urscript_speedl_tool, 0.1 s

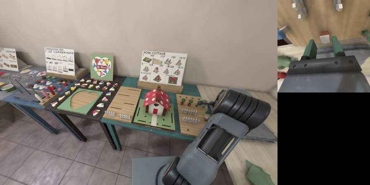R 513 570 392, -1 100 0, 23 1 97, 47. Base. Camera 630, 0 66 75, 100 0 0

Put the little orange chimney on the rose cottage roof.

speedl(in_tool([0.002, 0.016, 0.071, -0.10, -0.06, 0.00]), a=5)
rq_move(128)
set_base([0.000, 0.000, 0.00])
